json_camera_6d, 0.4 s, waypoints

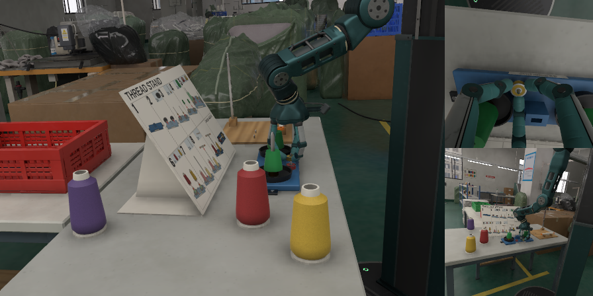R 180 18 1148, 7 95 30, -55 29 -78, 21, tips 0 -20 152, 16 9 151, -16 9 151. Base. Camera 1145, -6 -95 -30
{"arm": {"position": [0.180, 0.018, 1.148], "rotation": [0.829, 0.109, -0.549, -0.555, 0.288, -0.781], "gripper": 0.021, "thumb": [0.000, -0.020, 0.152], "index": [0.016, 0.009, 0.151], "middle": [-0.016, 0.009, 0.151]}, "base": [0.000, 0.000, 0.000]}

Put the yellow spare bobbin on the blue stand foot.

{"arm": {"position": [0.180, 0.019, 1.148], "rotation": [0.829, 0.110, -0.549, -0.555, 0.288, -0.780], "gripper": 0.026, "thumb": [0.000, -0.023, 0.152], "index": [0.019, 0.011, 0.152], "middle": [-0.018, 0.010, 0.152]}, "base": [0.000, 0.000, 0.000]}
